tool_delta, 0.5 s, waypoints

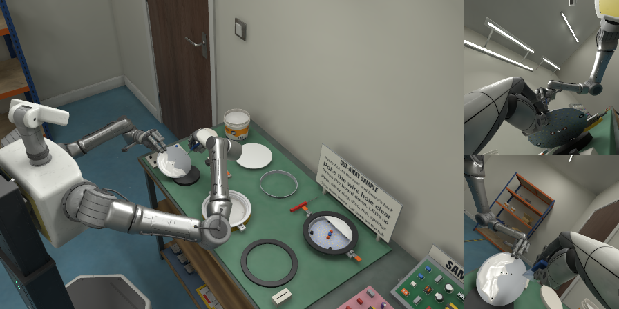R -157 1223 1429, -38 82 42, -56 -57 60, 3, tips 17 40 134, 26 59 135, 5 60 135, -11 46 60. L -306 1302 1503, 75 29 -59, -23 96 18, 0, tips 17 -40 133, 26 -52 135, 7 -52 134, -11 -47 60. Base. Camera 1402, 0 66 75, 100 0 0

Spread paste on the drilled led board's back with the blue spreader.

R510515567463509489497t501547472i493474486m500479488r500500500 L500500500t498455473i492521488m497520486r500500500 B500500500
